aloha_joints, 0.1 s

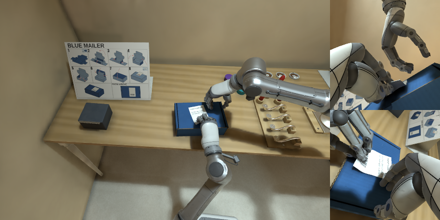R joints 80 24 -68 88 82 -65 -6, 641 112 111, 4 -16 -99, 11 98 -16, 39, tips 14 22 135, 25 78 136, 6 78 135, -12 79 132. L joints 0 12 -34 122 -64 -55 62, 562 173 103, 80 18 -57, -56 -13 -82, 0, tips 17 -43 134, 25 -54 135, 6 -54 135, -11 -50 131. Torso joints 597. Base. Camera 139 299 743, 58 7 -81, 10 -99 -1
[-0.003, 0.212, -0.601, 2.124, -1.120, -0.964, 1.084, 0.00, 0.017, -0.043, 0.134, 0.025, -0.054, 0.135, 0.006, -0.054, 0.135, -0.011, -0.050, 0.131, 1.397, 0.420, -1.182, 1.539, 1.436, -1.142, -0.113, 0.38, 0.014, 0.022, 0.135, 0.025, 0.078, 0.136, 0.006, 0.078, 0.135, -0.012, 0.079, 0.132, 0.597, 0.000, 0.000, 0.000]

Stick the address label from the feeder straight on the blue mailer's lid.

[-0.002, 0.211, -0.601, 2.124, -1.120, -0.966, 1.083, 0.00, 0.019, -0.063, 0.125, 0.022, -0.043, 0.131, 0.005, -0.049, 0.132, -0.011, -0.048, 0.130, 1.416, 0.454, -1.211, 1.565, 1.452, -1.209, -0.082, 0.37, 0.014, 0.023, 0.135, 0.024, 0.078, 0.136, 0.006, 0.078, 0.135, -0.012, 0.079, 0.132, 0.597, 0.000, 0.000, 0.000]
